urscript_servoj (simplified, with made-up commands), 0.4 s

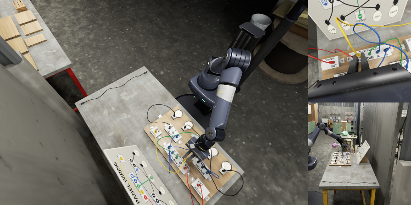R joints -38 45 75 -35 38 59, 590 314 137, 56 -1 -83, 3 -100 3, 10. Torso joints 530. Base. Camera 841 326 1008, -32 -39 -87, -80 60 3
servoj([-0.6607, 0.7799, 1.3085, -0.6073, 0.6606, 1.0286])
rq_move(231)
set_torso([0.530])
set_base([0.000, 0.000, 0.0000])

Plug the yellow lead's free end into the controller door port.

servoj([-0.6489, 0.8751, 1.3269, -0.7069, 0.5467, 1.1868])
rq_move(255)
set_base([0.000, 0.000, 0.0002])
